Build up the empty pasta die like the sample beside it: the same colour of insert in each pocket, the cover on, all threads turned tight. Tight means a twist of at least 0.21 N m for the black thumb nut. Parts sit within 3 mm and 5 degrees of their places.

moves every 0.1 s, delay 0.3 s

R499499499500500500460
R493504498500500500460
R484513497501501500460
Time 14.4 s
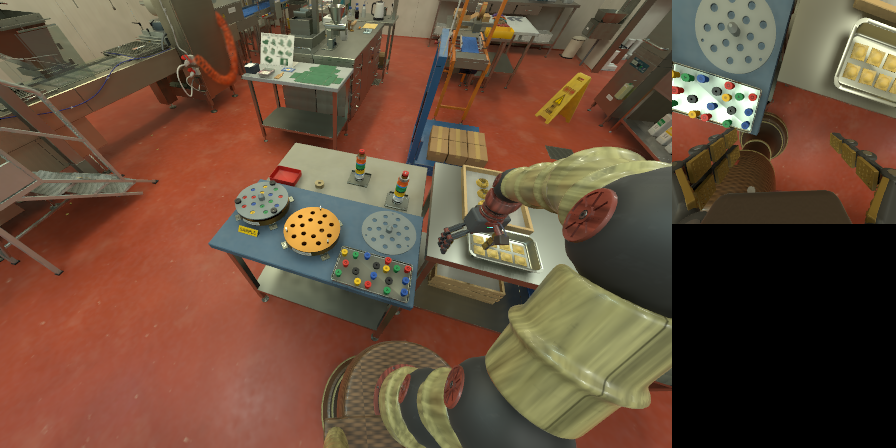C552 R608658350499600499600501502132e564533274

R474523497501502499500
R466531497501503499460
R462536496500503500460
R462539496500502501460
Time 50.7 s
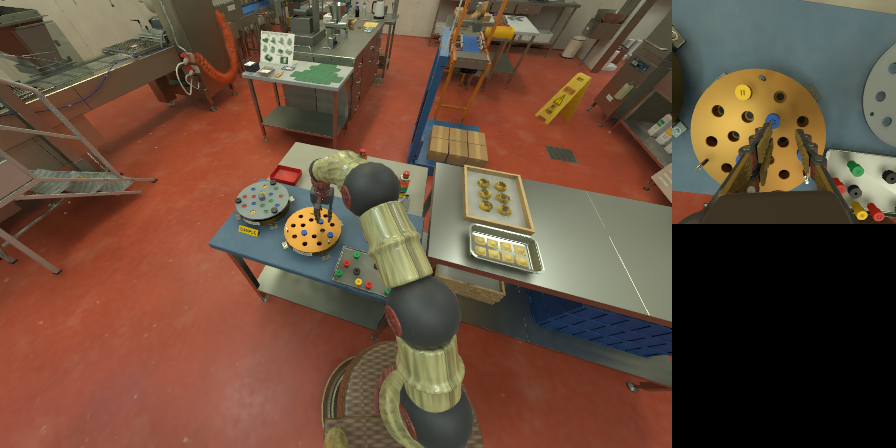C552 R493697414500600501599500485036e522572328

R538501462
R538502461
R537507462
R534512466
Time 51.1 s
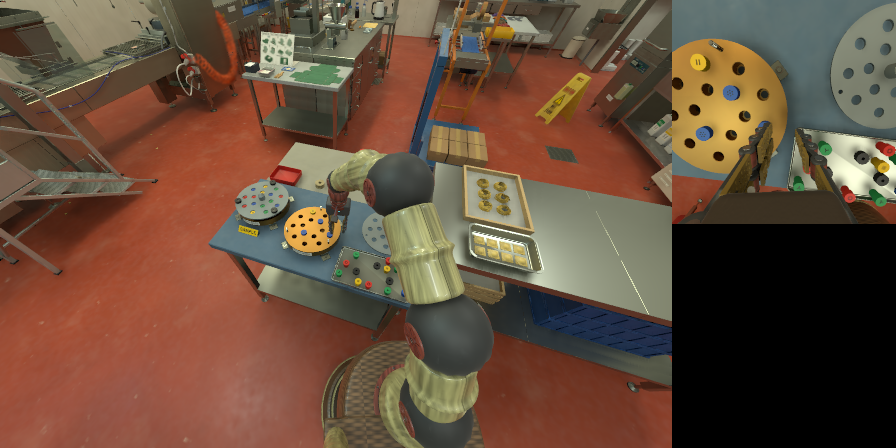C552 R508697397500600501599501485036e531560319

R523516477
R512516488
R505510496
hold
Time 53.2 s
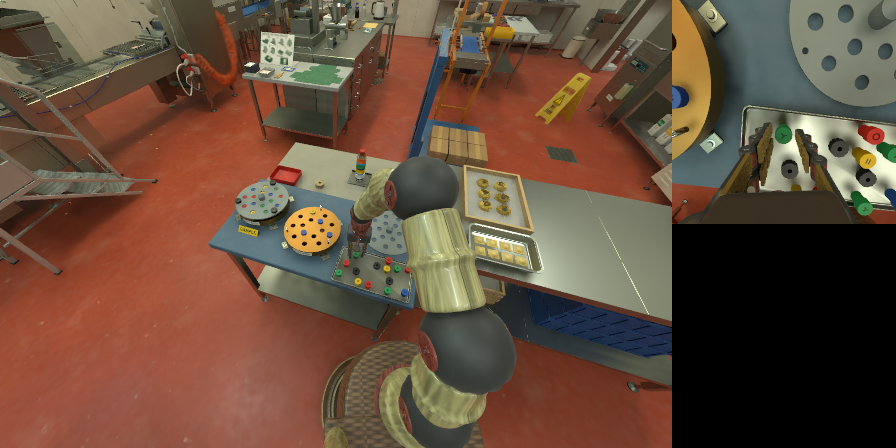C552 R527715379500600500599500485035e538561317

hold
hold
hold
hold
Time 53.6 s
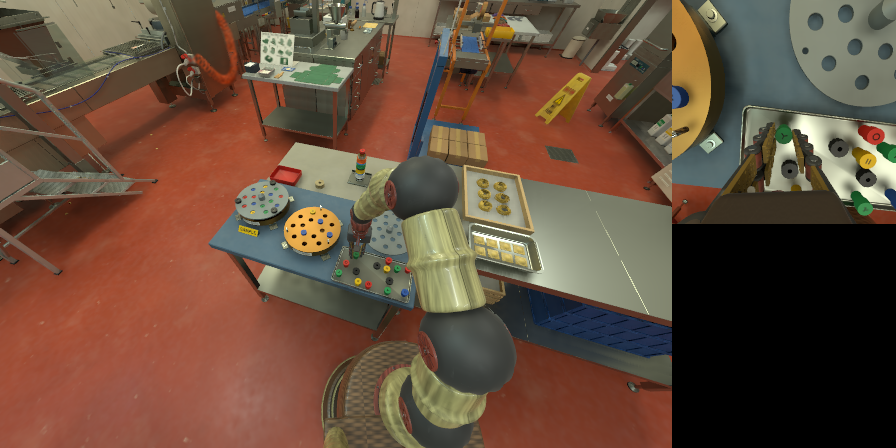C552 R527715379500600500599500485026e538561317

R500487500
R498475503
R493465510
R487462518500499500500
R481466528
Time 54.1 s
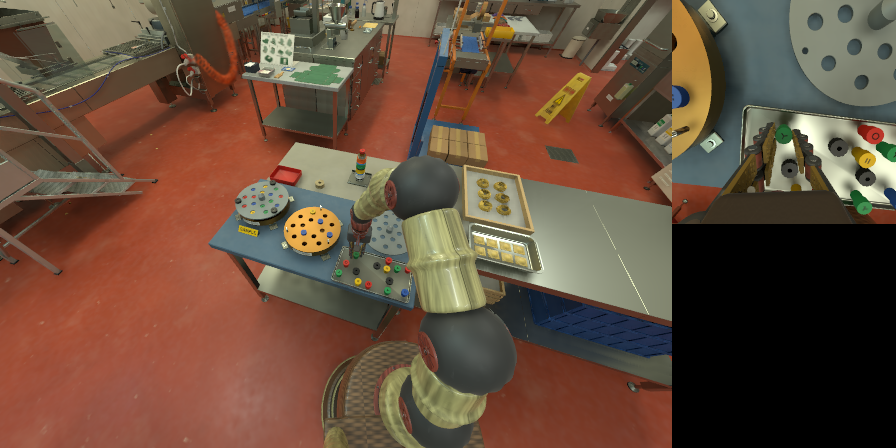C552 R527713379500600500599500485026e538560316

R477475534499498500500
R474484538500498500500
R472489539500498501500
R472493538501498501500
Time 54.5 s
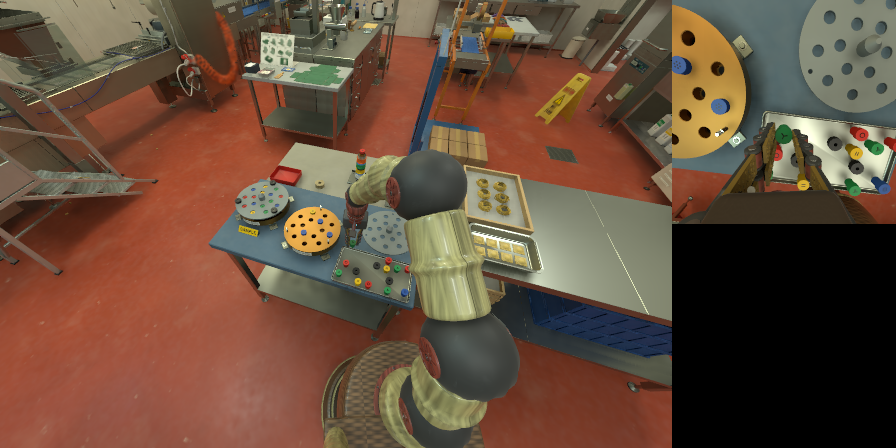C552 R521698388500600500599500486026e536556314

R472495539501498501500
R472497539501498500500
R472499539501498500500
R474501537501498501500
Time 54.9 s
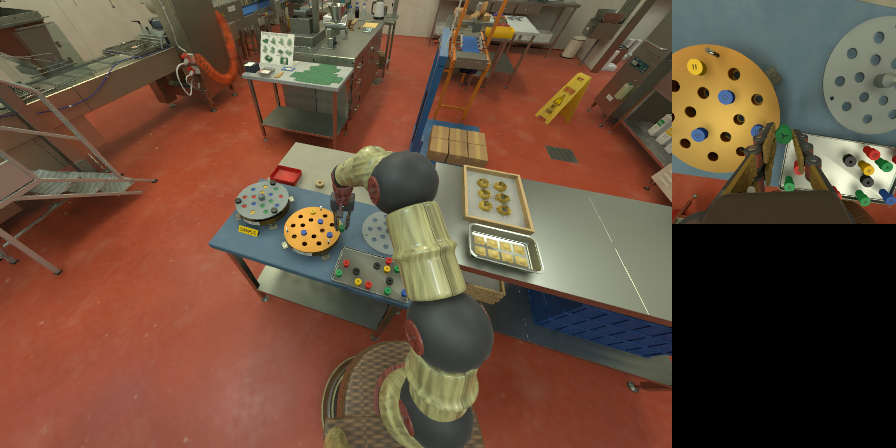C552 R509694404500600499599500489026e531563322

R476501534501498501500
R482502526
R488503517
R495501507
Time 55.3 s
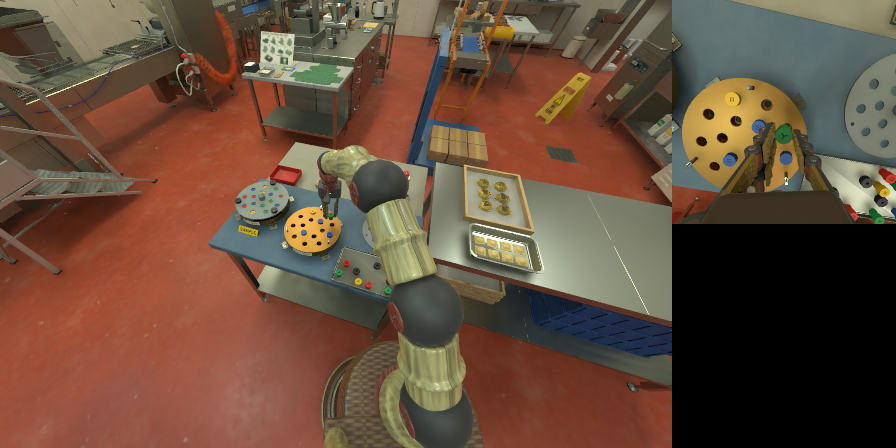C552 R497694421501600499600499492026e524575333

hold
hold
hold
R502503500
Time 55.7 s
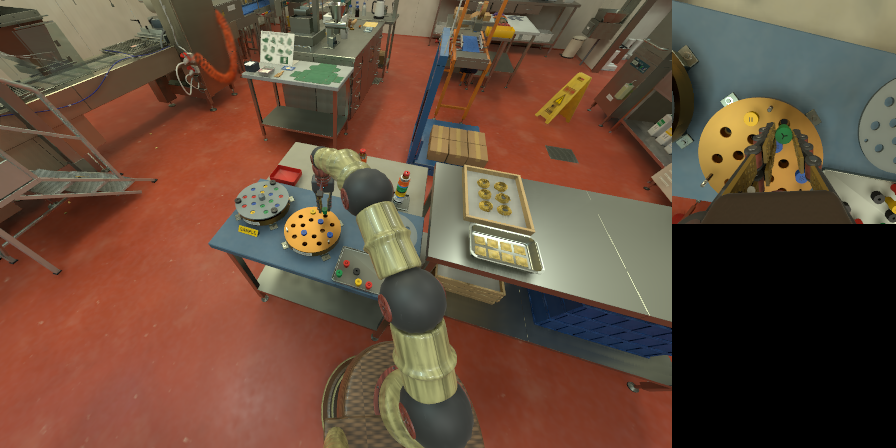C552 R491696430500600499600500493026e521584338

R502507500
R502508500
R502507500501499500500
R502509499
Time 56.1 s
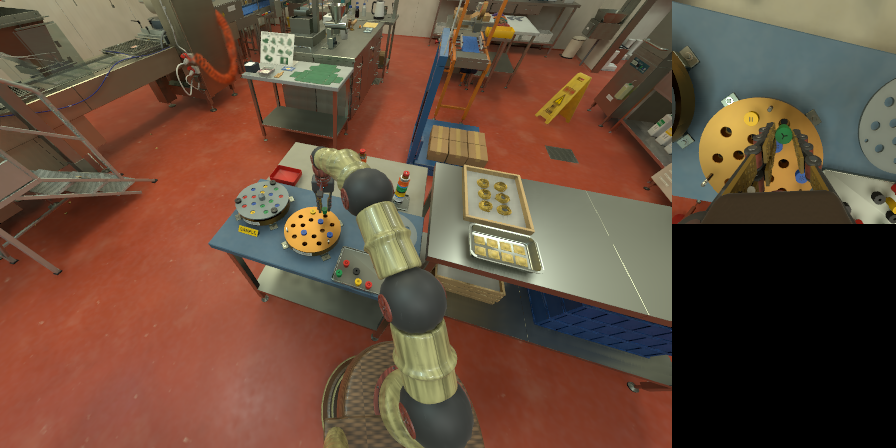C552 R491696430500600500600500493026e521584338

R501512498
R501513499
R501511499500500500510
R501507498
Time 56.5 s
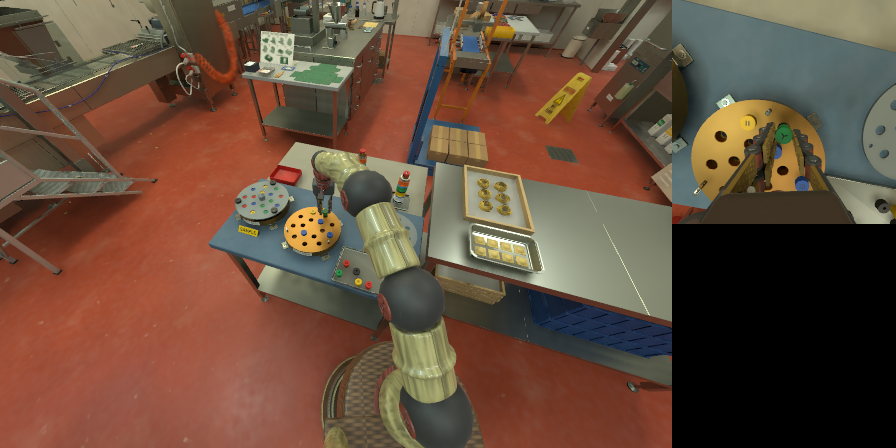C552 R492700430500600500600500494026e521586339

hold
hold
hold
hold
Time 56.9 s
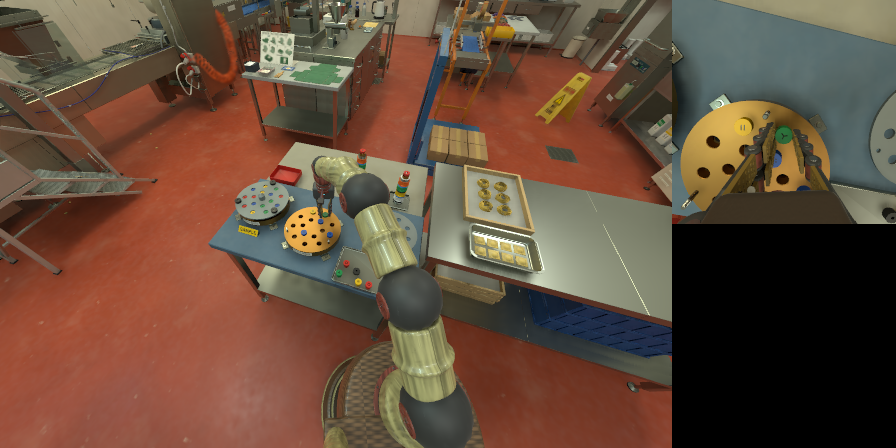C552 R491706430500600500600500494026e520589340

hold
hold
R502486499
R504474497
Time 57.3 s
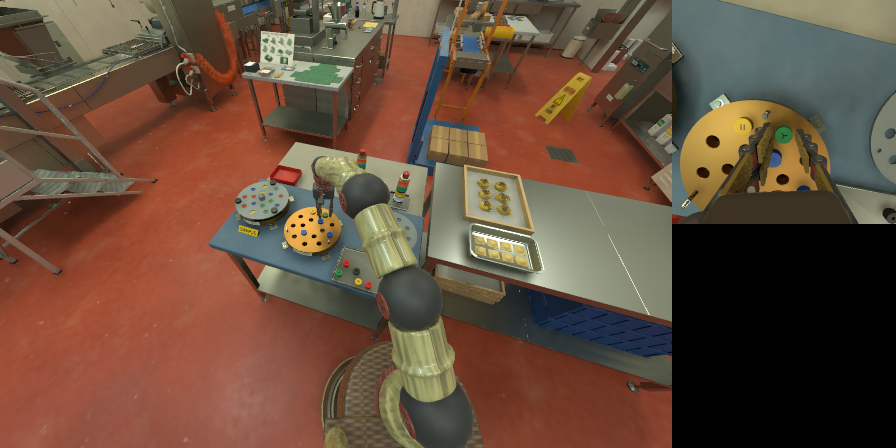C552 R491706430500600500600500494036e520589340

R516473487
R530481475
R539490468
R541494466
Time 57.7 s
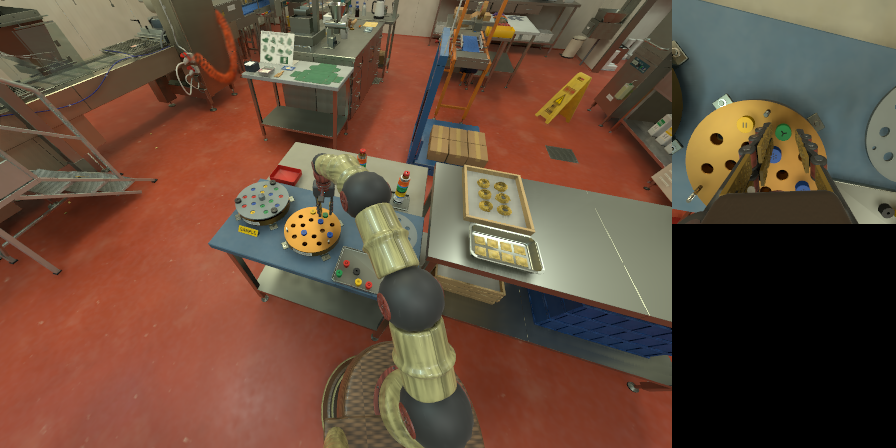C552 R492701430500600500600500494036e521586339

R542498465
R542498466
R542499465
R542498465
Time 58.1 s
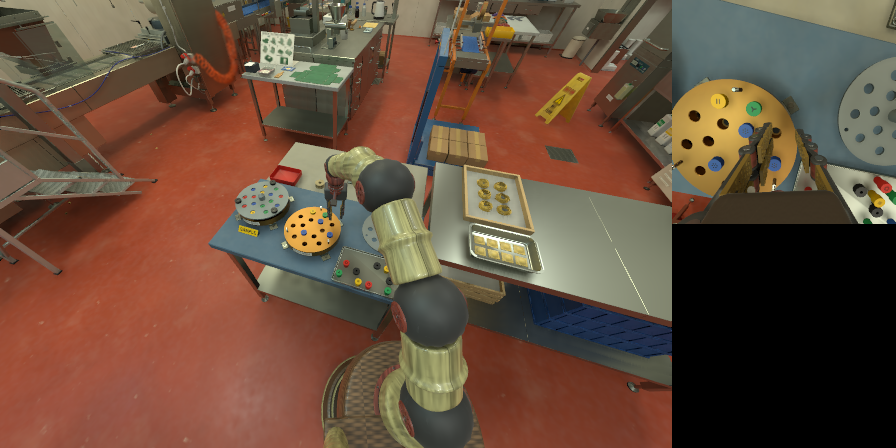C552 R506696418500600501600500494036e529572331

R542498465
R542498465
R542500465
R542500466
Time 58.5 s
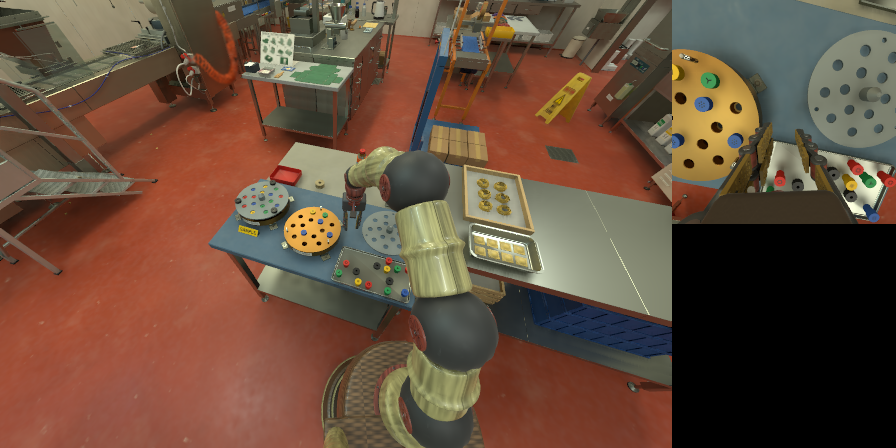C552 R524697403500600501600500494036e538562321

R542502466
R542503466
R540508466
R537511470
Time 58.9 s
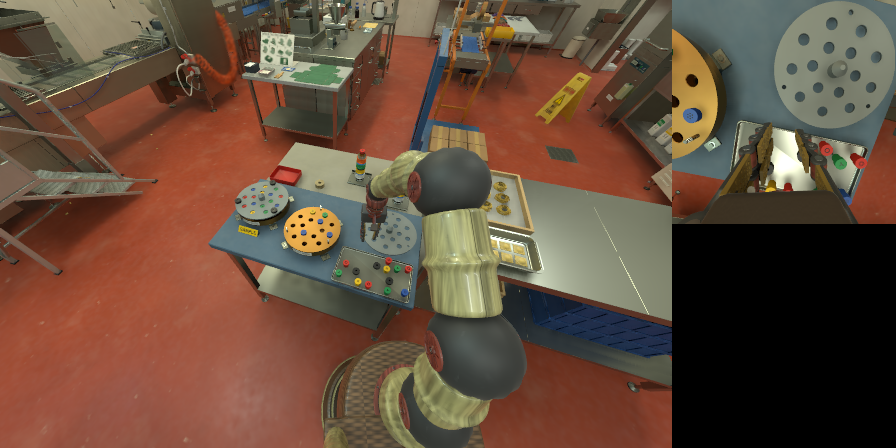C552 R542697388500600501600500494036e546555313

R526514478
R515514488
R506509495
hold
